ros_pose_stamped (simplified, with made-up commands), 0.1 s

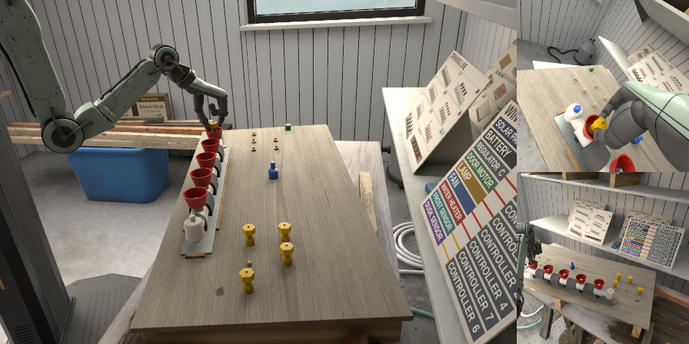R 522 122 852, 2 1 -100, 98 19 2, 10, tips 17 35 149, 22 76 150, 8 54 84, -13 50 75. Base. Camera 396 -1098 1264, 19 88 -44, 97 -24 -7
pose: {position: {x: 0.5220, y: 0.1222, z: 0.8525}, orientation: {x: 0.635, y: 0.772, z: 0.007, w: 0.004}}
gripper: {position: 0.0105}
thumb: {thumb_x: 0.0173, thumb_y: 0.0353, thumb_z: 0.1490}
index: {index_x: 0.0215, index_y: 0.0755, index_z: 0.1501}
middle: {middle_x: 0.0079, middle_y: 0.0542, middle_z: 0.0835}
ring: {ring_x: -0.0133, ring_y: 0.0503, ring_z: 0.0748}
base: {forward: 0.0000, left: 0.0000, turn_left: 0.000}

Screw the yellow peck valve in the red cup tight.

pose: {position: {x: 0.5215, y: 0.1226, z: 0.8530}, orientation: {x: 0.635, y: 0.772, z: 0.007, w: 0.004}}
gripper: {position: 0.0157}
thumb: {thumb_x: 0.0193, thumb_y: 0.0313, thumb_z: 0.1480}
index: {index_x: 0.0215, index_y: 0.0805, index_z: 0.1491}
middle: {middle_x: 0.0079, middle_y: 0.0541, middle_z: 0.0836}
ring: {ring_x: -0.0133, ring_y: 0.0503, ring_z: 0.0741}
